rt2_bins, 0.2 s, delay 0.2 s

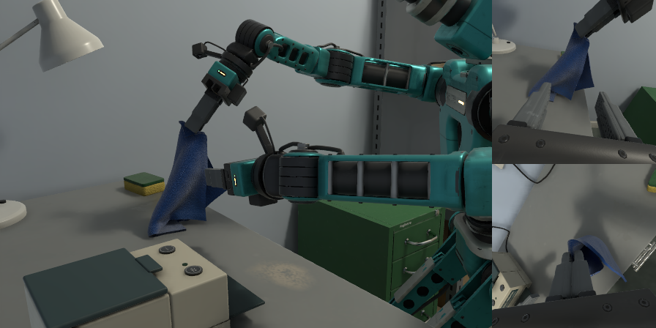R 609 144 1000, 54 34 -77, 7 -93 -36, 4. L 513 265 940, 63 -75 -21, -76 -64 0, 65. Camera 346 1008 1161, 18 -95 -26, -98 -18 -3

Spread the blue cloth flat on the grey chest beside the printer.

0 126 130 146 133 136 122 255 128 128 128 128 128 128 79
